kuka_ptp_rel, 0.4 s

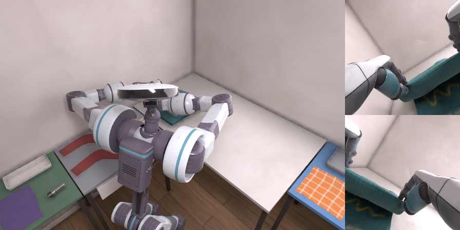R joints 105 3 -106 98 17 -109 115, 726 172 160, 52 -18 -84, 79 -28 55, 0, tips 20 43 153, 29 64 155, 6 63 155. L joints 79 72 -72 101 28 -12 51, 805 385 161, 51 -18 -84, -79 28 -54, 1, tips 25 -41 154, 32 -62 155, 5 -61 155. Torso joints 479. Base. Camera -521 -480 1292, 64 38 -66, 47 -88 -5

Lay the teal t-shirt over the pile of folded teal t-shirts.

R: PTP_REL {A1 -1.67, A2 -1.74, A3 -2.32, A4 0.01, A5 -1.84, A6 -2.12, A7 2.13}
L: PTP_REL {A1 -11.80, A2 0.50, A3 10.08, A4 1.09, A5 -9.38, A6 1.63, A7 6.12}
L: GRIP(0.0)
SET_torso({t1 0.9})
